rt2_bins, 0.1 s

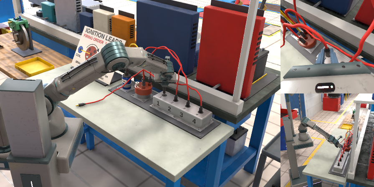R 443 -528 165, 70 -1 -71, 0 -100 1, 17. Base. Camera -1117 -478 983, 87 5 -49, 6 -100 1

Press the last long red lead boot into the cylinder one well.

0 128 128 128 128 128 128 254 128 128 128
